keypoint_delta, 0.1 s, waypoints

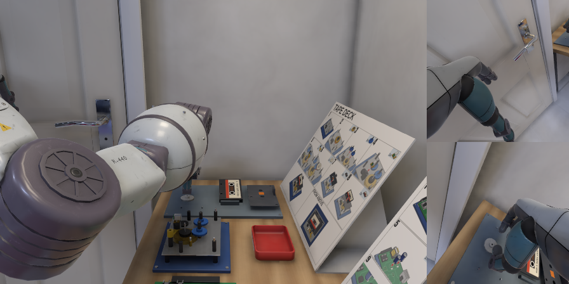R -72 374 893, 0 100 6, 3 -6 100, 19, tips 24 30 133, 25 85 135, 9 55 92. L -549 161 826, 0 100 0, -31 0 -95, 119, tips 21 13 152, 30 -130 154, 6 -130 154. Camera 1215, 0 26 96, 100 1 0

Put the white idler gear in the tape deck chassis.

R500514500500499504500500495t500503500i500497500m500500500 L500500498500502504500498504
